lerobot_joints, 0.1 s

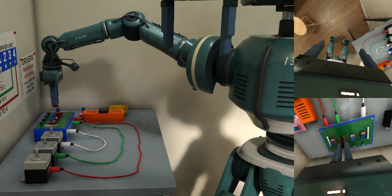R joints -9 113 -23 61 -54 75 7, 310 -708 112, 0 -1 -100, 69 73 -1, 10. L joints 125 4 -83 57 -64 115 -118, 447 4 382, 0 0 -100, 0 -100 0, 110. Torso joints 350. Base. Camera 923 340 438, -70 -66 -26, -69 73 0
{"right_j1.pos": -8.6, "right_j2.pos": 112.7, "right_j3.pos": -23.2, "right_j4.pos": 61.2, "right_j5.pos": -54.3, "right_j6.pos": 75.3, "right_j7.pos": 6.9, "right_grip.pos": 9, "left_j1.pos": 124.6, "left_j2.pos": 4.0, "left_j3.pos": -82.6, "left_j4.pos": 57.3, "left_j5.pos": -63.8, "left_j6.pos": 115.3, "left_j7.pos": -118.4, "left_grip.pos": 100, "t1.pos": 350.3, "forward.pos": 0.0, "left.pos": 0.0, "turn_left.pos": 0.0}

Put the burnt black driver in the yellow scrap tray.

{"right_j1.pos": -5.8, "right_j2.pos": 112.8, "right_j3.pos": -25.7, "right_j4.pos": 62.3, "right_j5.pos": -54.3, "right_j6.pos": 75.1, "right_j7.pos": 6.2, "right_grip.pos": 0, "left_j1.pos": 124.6, "left_j2.pos": 4.0, "left_j3.pos": -82.6, "left_j4.pos": 57.4, "left_j5.pos": -63.8, "left_j6.pos": 115.3, "left_j7.pos": -118.3, "left_grip.pos": 100, "t1.pos": 350.3, "forward.pos": 0.1, "left.pos": -0.1, "turn_left.pos": 0.0}
